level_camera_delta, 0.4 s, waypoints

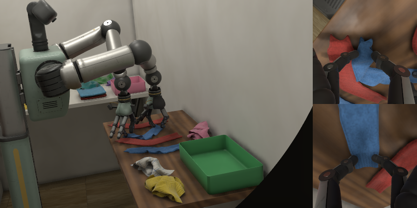R -55 663 1955, -1 100 1, -89 -1 45, 26, tips 0 -23 145, 23 103 129, 0 21 146, -23 103 129. L -193 657 1879, 0 100 -1, 53 1 85, 23, tips 0 22 145, 23 -100 132, 0 -19 147, -23 -103 129. Base. Camera 686, -3 27 96, 100 9 0

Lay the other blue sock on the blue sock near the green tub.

R500502500500500500486t500504499i500496503m500494499r500497503 L500504500500500500499t500500500i500497498m500501500r500500500 B500500500
